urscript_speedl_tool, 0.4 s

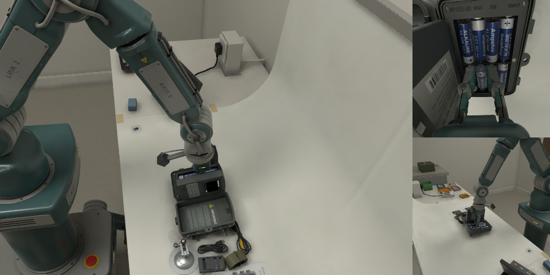R 35 688 529, 13 99 2, -19 0 98, 14. Base. Camera 742, 5 71 70, 100 -6 0

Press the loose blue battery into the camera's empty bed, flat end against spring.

speedl(in_tool([0.000, 0.000, -0.005, 0.01, -0.01, 0.00]), a=5)
rq_move(153)
set_base([0.000, 0.000, 0.000])
